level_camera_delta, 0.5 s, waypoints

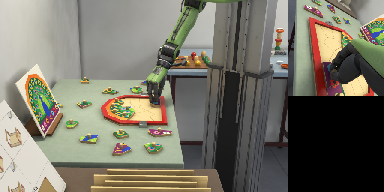R 59 585 1607, -6 100 0, -60 -4 -80, 4, tips 15 35 124, 24 53 125, 6 55 125, -11 43 58. Base. Camera 1404, 0 34 94, 100 -1 0

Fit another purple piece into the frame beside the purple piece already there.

R500504500500500500496t500506498i499497499m500497499r500500499 B500500500
